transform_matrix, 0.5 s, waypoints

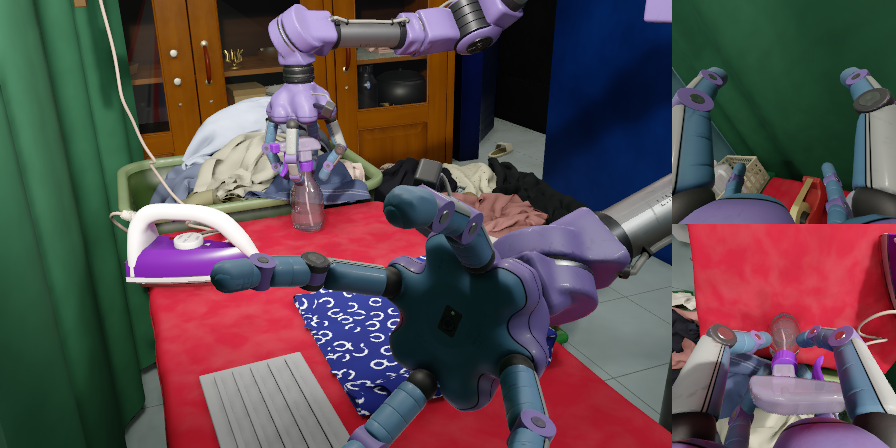R 501 -609 119, 0 0 -100, 66 -75 0, 55, tips 0 -38 178, 37 0 178, 0 37 178, -36 0 178. L 946 179 271, 96 24 17, 19 -94 27, 195, tips 0 110 179, 110 0 179, 0 -110 179, -110 0 179. Camera 1121 437 491, -51 -77 -37, -82 56 -4
right matrix: 0.749 0.663 -0.001 0.501 0.663 -0.749 -0.002 -0.609 -0.002 0.001 -1.000 0.119; gripper: 0.055; thumb: 0.000 -0.038 0.178; index: 0.037 0.000 0.178; middle: 0.000 0.037 0.178; ring: -0.036 0.000 0.178
left matrix: -0.225 0.191 0.955 0.946 0.225 -0.944 0.242 0.179 0.948 0.270 0.170 0.271; gripper: 0.195; thumb: 0.000 0.110 0.179; index: 0.110 0.000 0.179; middle: 0.000 -0.110 0.179; ring: -0.110 0.000 0.179

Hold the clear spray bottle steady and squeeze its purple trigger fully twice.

right matrix: 0.749 0.663 0.002 0.501 0.663 -0.749 -0.003 -0.609 -0.001 0.003 -1.000 0.118; gripper: 0.048; thumb: 0.000 -0.034 0.179; index: 0.033 0.000 0.179; middle: 0.000 0.033 0.179; ring: -0.032 0.000 0.179
left matrix: -0.232 0.180 0.956 0.945 0.227 -0.945 0.233 0.179 0.946 0.271 0.178 0.272
